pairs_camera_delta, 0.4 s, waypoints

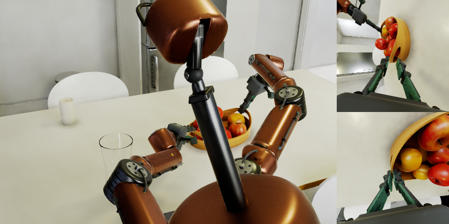R 341 -13 1909, -36 69 63, -67 28 -69, 5. L 84 87 1665, 41 -5 91, -30 94 18, 26. Camera 1618, 0 -91 -43

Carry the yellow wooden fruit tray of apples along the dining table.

R: position x=-17 y=+6 z=-15 rotation rx=-0.1 ry=+0.2 rz=+0.2 grip=-4 | L: position x=+0 y=+0 z=+0 rotation rx=+0.1 ry=-0.1 rz=+0.0
